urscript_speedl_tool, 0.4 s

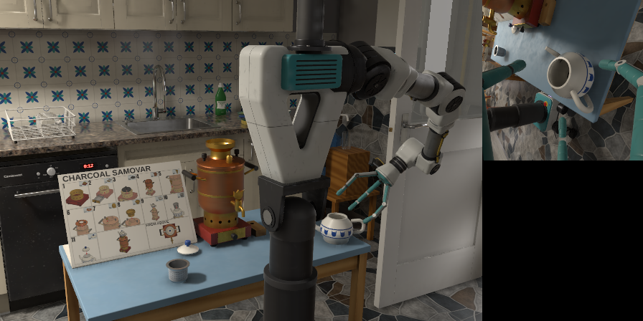R 395 578 1591, -73 67 -14, 66 74 12, 134, tips 0 -73 199, 64 36 200, -63 36 200. Base. Camera 698, 0 25 97, 100 -1 0

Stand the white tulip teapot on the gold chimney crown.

speedl(in_tool([0.000, 0.016, 0.055, 0.02, -0.02, -0.04]), a=5)
rq_move(59)
set_thumb([0.000, 0.000, 0.000])
set_index([0.000, 0.000, 0.000])
set_middle([0.000, 0.000, 0.000])
set_base([0.000, 0.000, 0.000])
